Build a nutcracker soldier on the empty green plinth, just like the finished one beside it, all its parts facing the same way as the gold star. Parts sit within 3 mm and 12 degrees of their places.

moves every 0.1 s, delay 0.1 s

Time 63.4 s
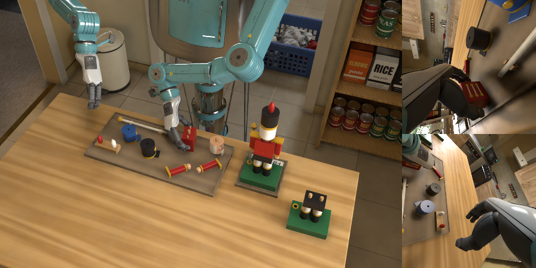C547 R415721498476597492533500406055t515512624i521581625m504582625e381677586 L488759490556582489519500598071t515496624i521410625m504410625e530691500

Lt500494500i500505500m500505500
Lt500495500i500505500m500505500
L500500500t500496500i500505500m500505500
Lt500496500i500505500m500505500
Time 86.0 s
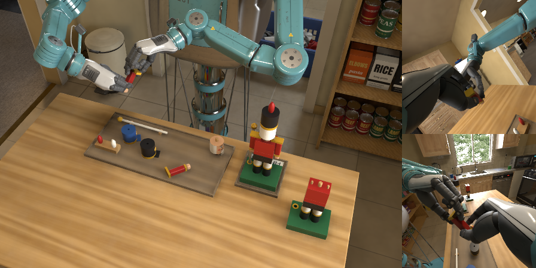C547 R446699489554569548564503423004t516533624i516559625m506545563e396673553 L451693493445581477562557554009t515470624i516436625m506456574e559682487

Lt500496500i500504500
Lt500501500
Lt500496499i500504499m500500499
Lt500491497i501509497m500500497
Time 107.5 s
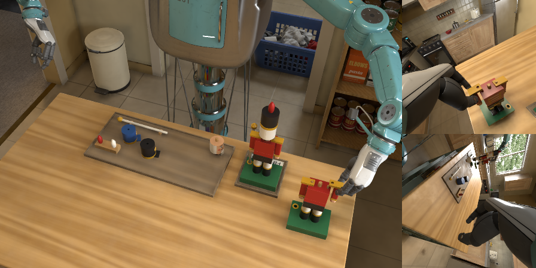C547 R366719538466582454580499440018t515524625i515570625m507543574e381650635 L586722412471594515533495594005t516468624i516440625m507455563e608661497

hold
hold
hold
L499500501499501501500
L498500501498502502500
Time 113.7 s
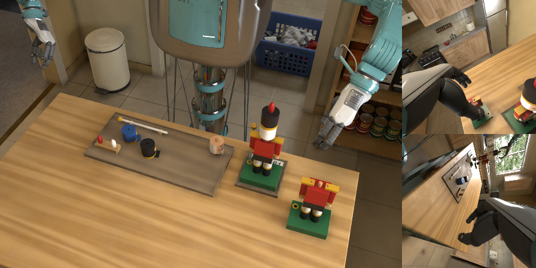C547 R366719538466582454580500440018t515524625i515570625m507543574e381650635 L568688436469594513539500592066t515495625i521414626m504415625e625646516

L459480539501503502500i500501500m500501500
L457483538501503502500t500497500i500501500
L455489537501503502500t500497500
L452494536t500497500
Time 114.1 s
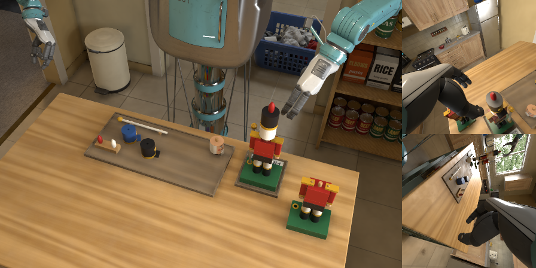C547 R366719538466582454580500440018t515524625i515570625m507543574e381650635 L550681453468593515542500591062t515493625i521416626m504416625e627645519

L451501534501502502500t500499500i500501500m500501500
L450507531501503502500t500494500i500505500m500503500
L451515529501503502500t500501500i500499500m500501500e486508476
L452521527501503502500t500495500i500503500m500502500e481508473
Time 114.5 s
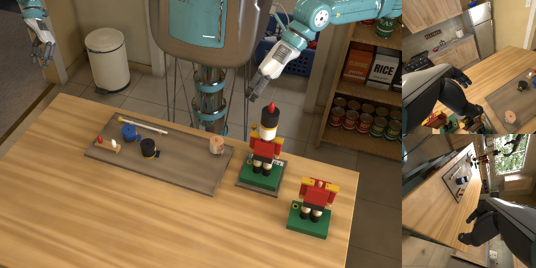C547 R366719538466582454580500440018t515524625i515570625m507543574e381650634 L529684467467593517545500589056t515489625i521418626m504418625e622648511

L453527524501503502500t500501500i500498500m500499500
L456534520501502502500
L461540517501502502500
L466545514501502502500m500499500
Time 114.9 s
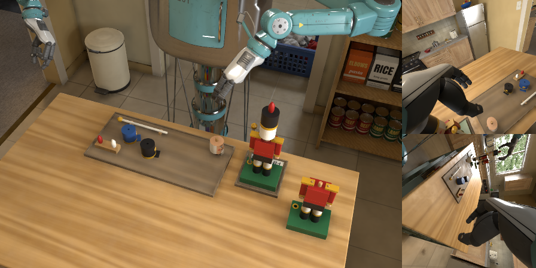C547 R366719538466582454580500440018t515524625i515570625m507543574e381650635 L510698476465592520549500587058t515490625i521417626m504417625e612655499

L472551511501502502500
L479555508501502502500
L490558505501502502500
L501558502501502502500e497523507
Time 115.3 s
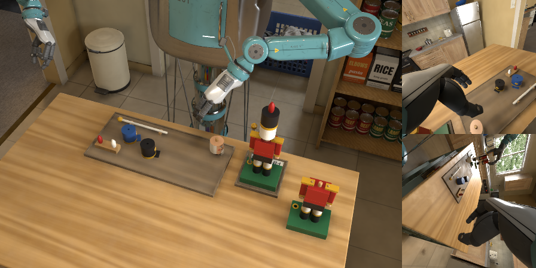C547 R366719538466582454580500440018t515524625i515570625m507543574e381650635 L501721480463590523552499586059t515490625i521417626m504416625e604668496

L513556500500501502500e505516511
L522551500500501502500
L525540500
R500500500 L524528499500501500500
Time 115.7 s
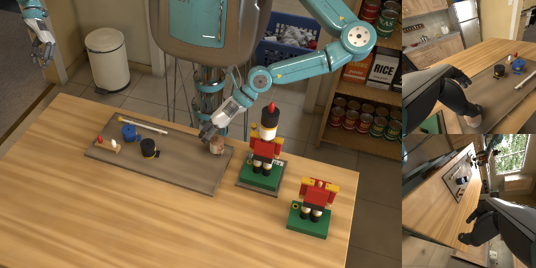C547 R366719538466582454580500440018t515524625i515570625m507543574e381650634 L508742480461589524553500585059t515490625i521417626m504416625e607674501

L517518499
L511511500500500500500
L505506501
hold
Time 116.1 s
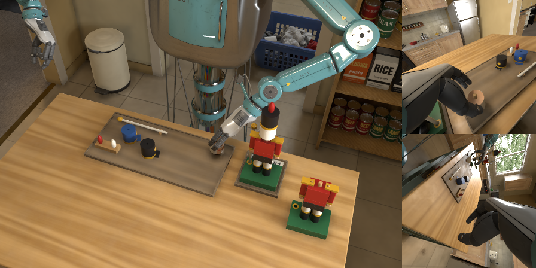C547 R366719538466582454580500440018t515524625i515570625m507543574e381650634 L514748480462589524554500584059t515490625i521417626m504416625e609674503

hold
hold
L498506500
L497514500501500500500
L497517501
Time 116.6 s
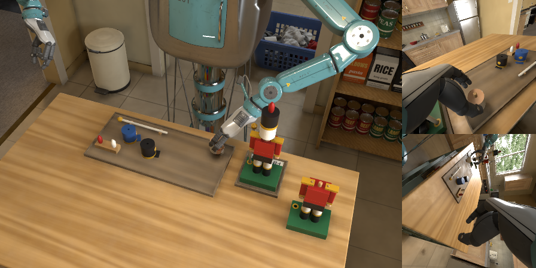C547 R366719538466582454580500440018t515524625i515570625m507543574e381650634 L513750480462589524554500584059t515490625i521417626m504416625e608676503

L497516501
L497515501
L497513501
L499508501
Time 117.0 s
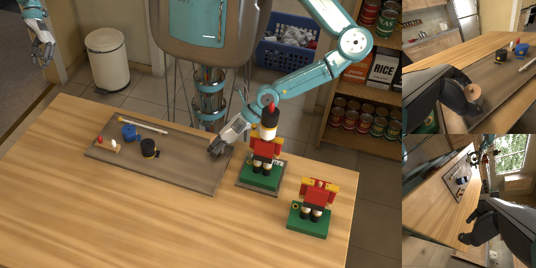C547 R366719538466582454580500440018t515524625i515570625m507543574e381650634 L512757481462589525554499584059t515490625i521417626m504416625e606681504

hold
hold
Lt500498500i500502500m500503500
Lt500496500i500504500m500505500
L499501500i500504500m500505500
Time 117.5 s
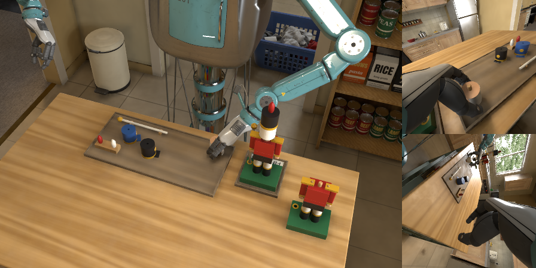C547 R366719538466582454580500440018t515524625i515570625m507543574e381650634 L512758481462589525554500584055t515489625i521418626m504419625e605681504

Lt500496500i500505500m500505500
Lt500496500i500505500m500505500
Lt500496500i500505500m500505500
Lt500496500i500506500m500505500
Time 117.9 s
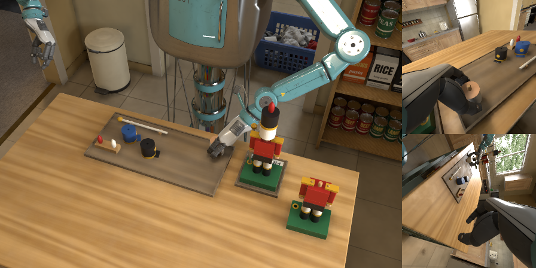C547 R366719538466582454580500440018t515524625i515570625m507543574e381650634 L512758481462589525554499584045t515484625i521424626m504425625e605681504

Lt500495500i500506500m500505500
Lt500495500i500506500m500505500
Lt500498499i500502499m500501499
Lt500493499i500504499m500501499
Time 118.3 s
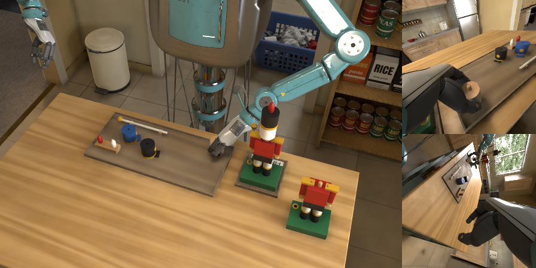C547 R366719538466582454580500440018t515524625i515570625m507543574e381650634 L511758481462589525554500584040t515483625i521429626m504428626e605681504

Lt500487497i500507498m500503498
Lt501485497i500509498m500504499
hold
Li500509498m500505499
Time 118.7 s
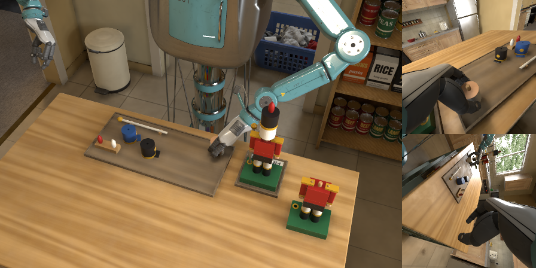C547 R366719538466582454580500440018t515524625i515570625m507543574e381650634 L512758481462589525554499584038t515481624i521429625m504428625e605681504

Lm500506499
hold
L500498501
L499489501500499500500
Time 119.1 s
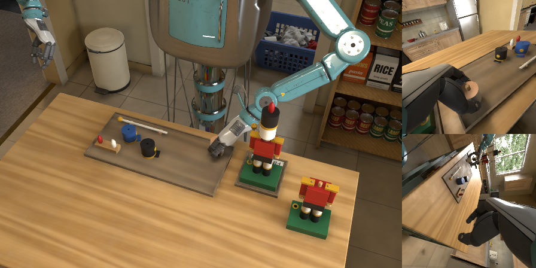C547 R366719538466582454580500440018t515524625i515570625m507543574e381650634 L511758481462589525554499584037t515481624i522429625m504428625e605681504

L496478502500497499500
L491463502499492498500e503491497
L486450499498486497500e498493494
L487445492498481496500e492495490
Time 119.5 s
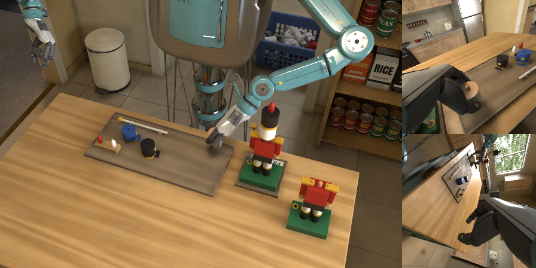C547 R366719538466582454580500440018t515524625i515570625m507543574e381650634 L508743481462590519543499590037t515481624i522429625m504428625e606678503

L491444484498479495500e486495485
L498448475498477495500e484493483
L505452468499476495500
L512458462500475495500
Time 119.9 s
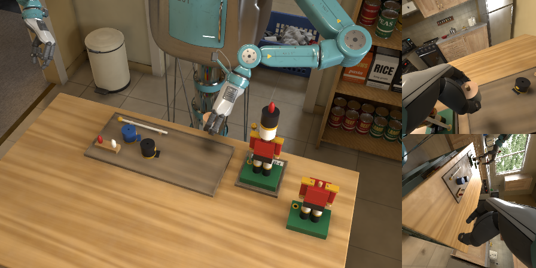C547 R366719538466582454580500440018t515524625i515570625m507543574e381650634 L507721470464593504511500599037t515481624i522429625m504428625e600675496

L518463459500475496500
L524469457500474497500
L528474456500474498500
L533479456500474499500e498488494
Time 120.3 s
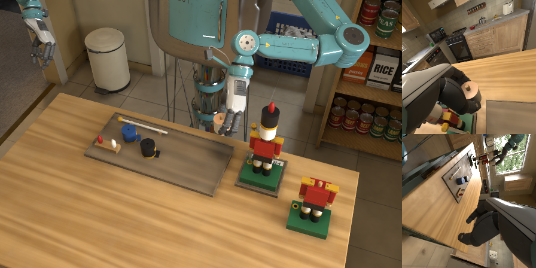C547 R366719538466582454580500440018t515524625i515570625m507543574e381650634 L516707452469595492473500596037t515481624i522429625m504428625e596670492

L537483458500474499500e501488496
L541488460499474500500e503491499
L544491462498474501500
L547496465498475501500
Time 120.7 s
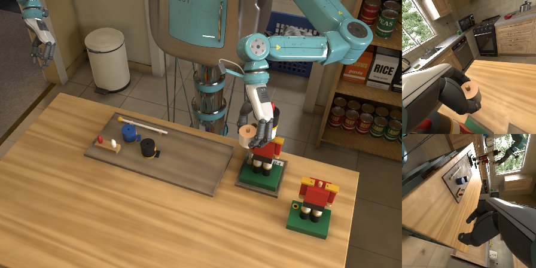C547 R366719538466582454580500440018t515524625i515570625m507543574e381650634 L534701434474595480438500579037t515481624i522429625m504428625e598666491

L549500468498476502500
L551505473497477502500
L552508477496479502500e512496507
L552511482496481501500
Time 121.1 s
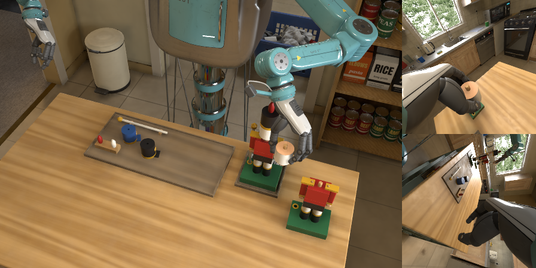C547 R366719538466582454580500440018t515524625i515570625m507543574e381650634 L556703421480593469415500553037t515481624i522429625m504428625e602665494

L548513487497483501500
L538515493497487501500
L528514497498492501500
L517513499499496500500
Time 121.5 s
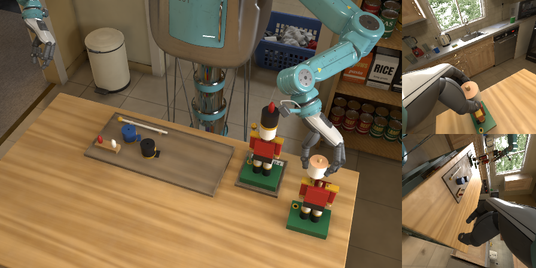C547 R366719538466582454580500440018t515524625i515570625m507543574e381650634 L573709417485591462407500536037t515481624i522429625m504428625e607665497

L509511499
L503507500
hold
hold
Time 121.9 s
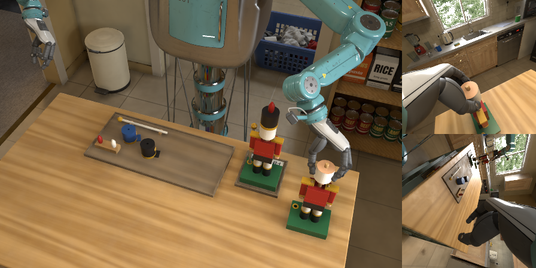C547 R366719538466582454580500440018t515524625i515570625m507543574e381650634 L576712417486591461406501535037t515481624i522429625m504428625e607666498

hold
L499500500
L498501499502500499500
L498502499
L499502499
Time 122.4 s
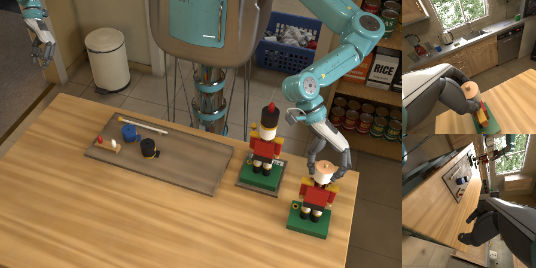C547 R366719538466582454580500440018t515524625i515570625m507543574e381650634 L575712417487592463406501535037t515481624i522429625m504428625e606666497

L501503500
L501503500
L500503500
L499503500
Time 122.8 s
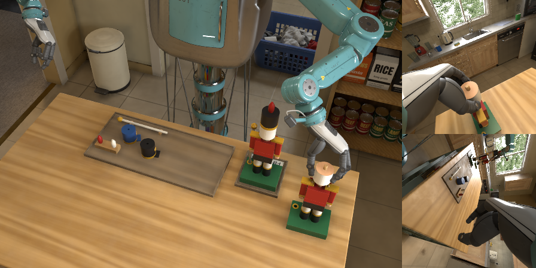C547 R366719538466582454580500440018t515524625i515570625m507543574e381650634 L575714417487592463406501535037t515481624i522429625m504428625e606667497

L499504500
L500505500
L500506500501500500500
L500506501
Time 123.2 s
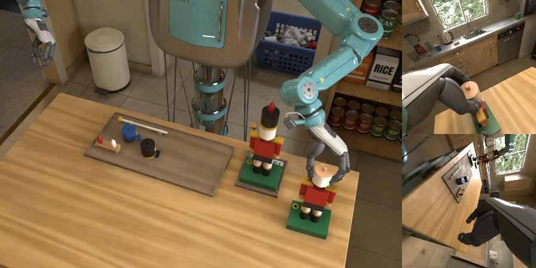C547 R366719538466582454580500440018t515524625i515570625m507543574e381650634 L575716417487592463406501535037t515481624i522429625m504428625e606668497

L500504501
Lt502487498i498509498m501506498
L500500500
hold
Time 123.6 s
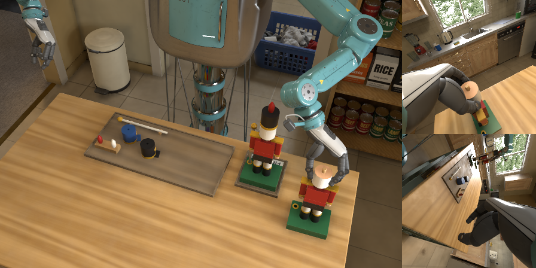C547 R366719538466582454580500440018t515524625i515570625m507543574e381650634 L575717417487592464406501535037t516481624i520429625m504428625e606668497

hold
Lt500493499i500505499m500503499
Lt499500500i501500500m499500500
Lt500501500i500499500m500499500
Lt500501500i500498500m500498500
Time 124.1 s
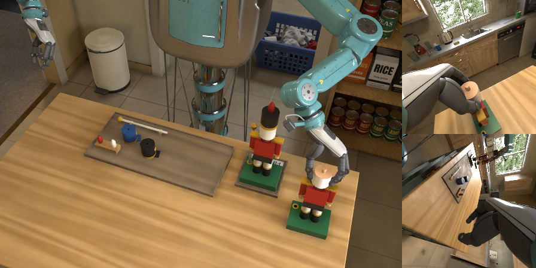C547 R366719538466582454580500440018t515524625i515570625m507543574e381650634 L575717417487592464406501535039t516483624i521429625m504428625e606668497

Lt500502500i500498500m501498500
Lt500503500i500497500m500497500
Lt500507500i500491500m500492500
Lt499504500i500492500
hold
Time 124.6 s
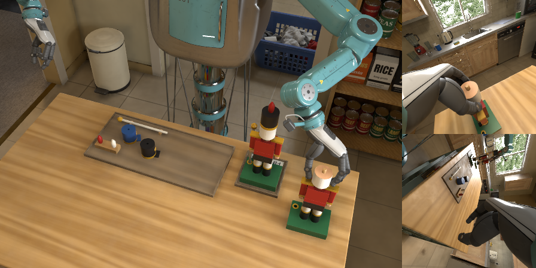C547 R366719538466582454580500440018t515524625i515570625m507543574e381650634 L575717417487592464406501535051t516487624i521422625m504421625e606668497

hold
L501494501t500503500i500496500m500496500
L502484504
L497471508499502500500t500503500
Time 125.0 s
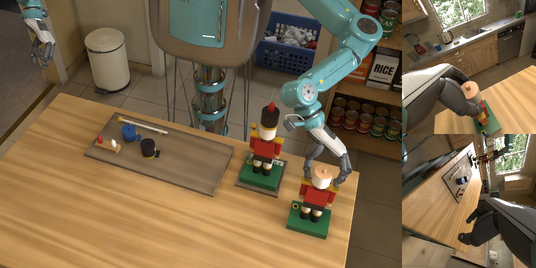C547 R366719538466582454580500440018t515524625i515570625m507543574e381650634 L575715417487592464406501534058t515490624i521416625m504417625e607667498

L488460513499506500500
L473460517499510501500e505487500
L457471518498513501500e496493494
L446484517498514501500e487501489
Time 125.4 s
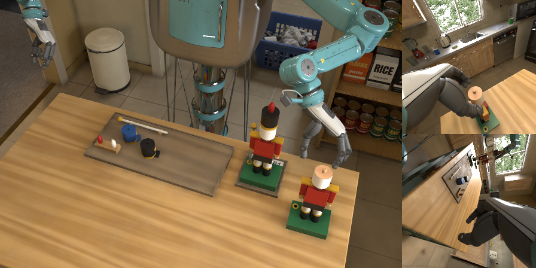C547 R366719538466582454580500440018t515524625i515570625m507543574e381650634 L567699423483591463410501544062t515492624i521415625m504415625e608662497

L442493517498515501500
L442499517498516502500
L443504519499517502500
L443508520499517502500
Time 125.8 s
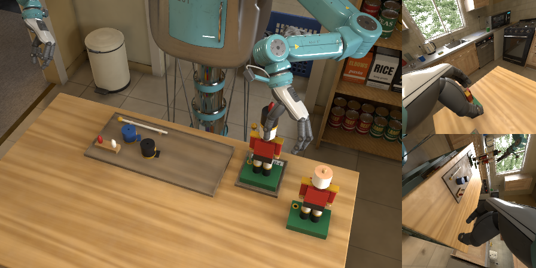C547 R366719538466582454580500440018t515524625i515570625m507543574e381650634 L542697431473590466423501564062t515492624i521415625m504415625e600667492

L444512521498518502500e478511491
L445516522498518503500e480512493
L447518522498518503500e480514495
L448521523499518503500e479516497
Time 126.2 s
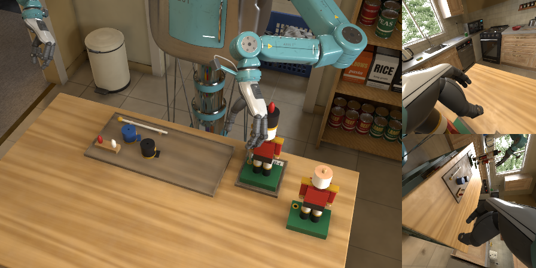C547 R366719538466582454580500440018t515524625i515570625m507543574e381650635 L518702440462588472442501581062t515492624i521415625m504415625e591672489

L450523524499519503500e480517499
L452526525499519503500e481518500
L453529526499518503500e481519502
L455530526499518503500e480518503
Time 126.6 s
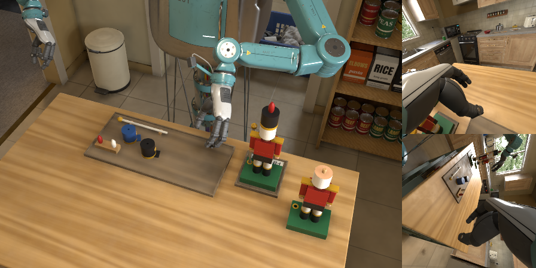C547 R366719538466582454580500440018t515524625i515570625m507543574e381650635 L496713451452586483466500594062t515492624i521415625m504415625e582680489

L457532527499517503500e481518505
L459535528500517503500e481519506
L461537528500516503500e480520508
L463539528500515503500e480520509
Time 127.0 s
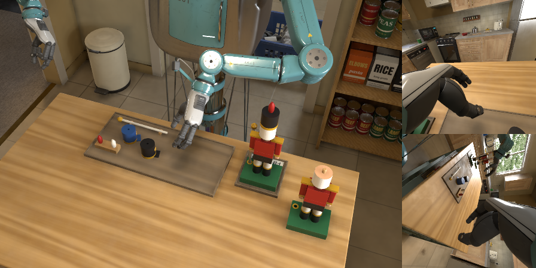C547 R366719538466582454580500440018t515524625i515570625m507543574e381650634 L477727464446584495492500600062t515492624i521415625m504415625e573688492

L465540529500515503500e480519511
L471538526500513502500e482517511
L478532521500509501500e485515510
L485524515500506501500e488511508
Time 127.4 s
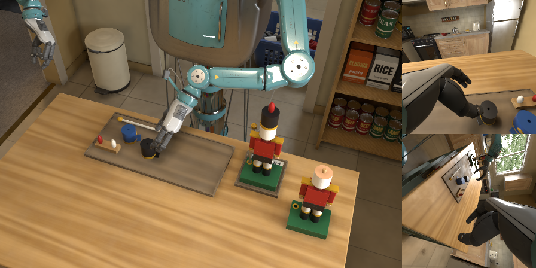C547 R366719538466582454580500440018t515524625i515570625m507543574e381650634 L463744476444582506512500599062t515492624i521415625m504415625e565696496

L491517510
L496510505
hold
hold
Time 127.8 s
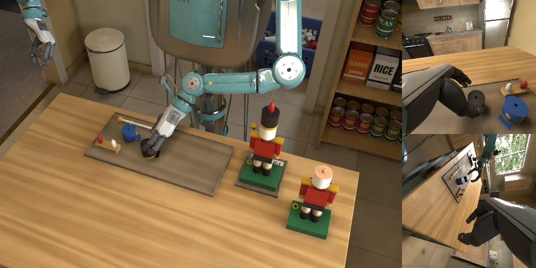C547 R366719538466582454580500440018t515524625i515570625m507543574e381650635 L459750480443582509516500599062t515492624i521415625m504415625e562698498

L500500499
hold
L499504500
L498511500
L497516501501500500500
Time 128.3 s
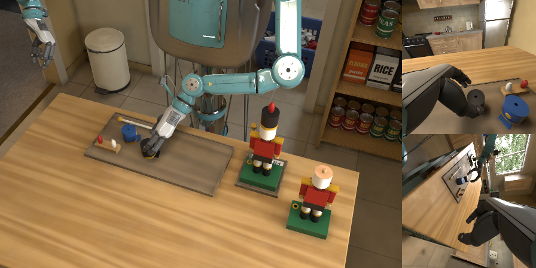C547 R366719538466582454580500440018t515524625i515570625m507543574e381650634 L459752480443582509515500599062t515492624i521415625m504415625e562699499

L496516501
L496516500
L496514501
L497510501
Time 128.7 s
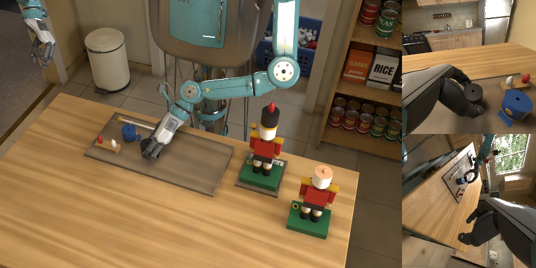C547 R366719538466582454580500440018t515524625i515570625m507543574e381650634 L457759480443582509515500599062t515492624i521415625m504415625e559702502

hold
hold
L500500500
Lt500495500i500505500m500505500
L500501500
